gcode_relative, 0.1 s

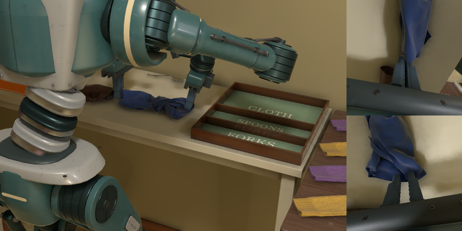R 431 -175 26, 1 25 -97, 99 11 4, 16. L 400 45 28, -1 0 -100, -100 6 1, 2. Base. Camera -886 -650 719, 82 33 -46, 38 -93 1

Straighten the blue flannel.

T1 G91 G1 X0.0 Y0.0 Z0.0 A0.0 B0.0 C0.0 S13.3
T2 G91 G1 X0.0 Y0.0 Z0.0 A0.0 B0.0 C0.0 S0.0
